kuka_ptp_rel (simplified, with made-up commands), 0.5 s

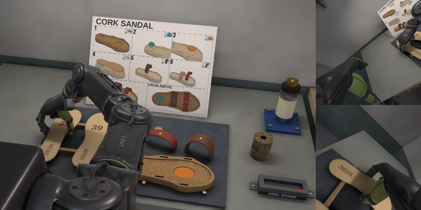R joints 74 1 -80 42 104 -63 -60, 564 79 35, 0 0 -100, -3 100 0, 57, tips 15 10 125, 24 82 125, 6 83 125, -10 40 61, -21 40 55. L joints -2 107 17 125 88 -64 44, 409 342 268, 0 0 -100, -100 0 0, 96, tips 15 12 123, 21 -106 124, 4 -106 125, -13 -107 122, -28 -104 102. Torso joints 411. Base. Camera -274 -358 790, 80 12 -59, 16 -99 1

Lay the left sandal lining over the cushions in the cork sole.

R: PTP_REL {A1 3.40, A2 5.31, A3 -2.64, A4 9.54, A5 0.66, A6 1.47, A7 8.08}
R: GRIP(42.1)
R: SET_ring({ring_x 0.1, ring_y 0.5, ring_z -2.4})
R: SET_little({little_x -0.1, little_y 0.6, little_z -1.4})
L: PTP_REL {A1 -0.02, A2 0.03, A3 0.00, A4 0.08, A5 -0.06, A6 0.03, A7 0.11}
